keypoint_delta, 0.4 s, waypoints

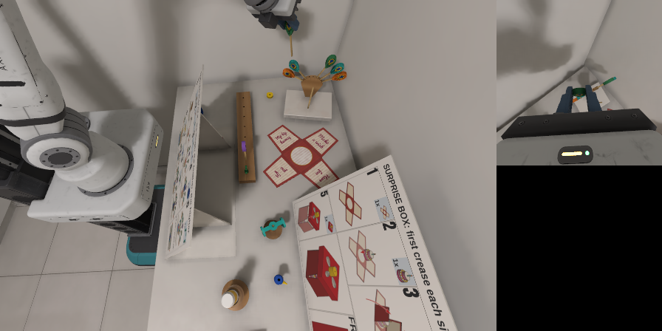R 81 371 587, 49 77 41, 80 -21 -56, 24. Camera 636, -7 90 44, 100 7 0

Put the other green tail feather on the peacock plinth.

R534517488479496515480492541
